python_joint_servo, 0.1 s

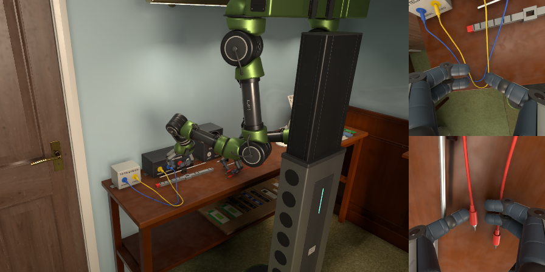R joints -27 -13 90 -13 -35 -160, 406 -70 3, 5 2 -100, -96 -27 -5, 20, tips 0 -19 130, 12 19 131, -12 18 131. L joints 25 -18 121 30 -109 48, 377 301 157, 35 15 -92, -29 -92 -26, 21, tips 0 20 130, 12 -18 131, -12 -18 131. Torso joints 789. Base. Camera -716 1005 820, 73 -58 -37, -61 -79 2
right.servo_j([-0.476, -0.226, 1.566, -0.230, -0.613, -2.800])
right.gripper.move(0.020)
right.move_thumb(0.000, -0.019, 0.130)
right.move_index(0.012, 0.019, 0.131)
right.move_middle(-0.012, 0.018, 0.131)
left.servo_j([0.438, -0.313, 2.108, 0.516, -1.895, 0.832])
left.gripper.move(0.021)
left.move_thumb(0.000, 0.020, 0.130)
left.move_index(0.012, -0.018, 0.131)
left.move_middle(-0.012, -0.018, 0.131)
torso.move(0.789)
base.move(0.000, 0.000, 0.000)

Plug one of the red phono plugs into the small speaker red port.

right.servo_j([-0.475, -0.225, 1.549, -0.233, -0.599, -2.796])
right.gripper.move(0.021)
right.move_thumb(0.000, -0.020, 0.129)
left.gripper.move(0.020)
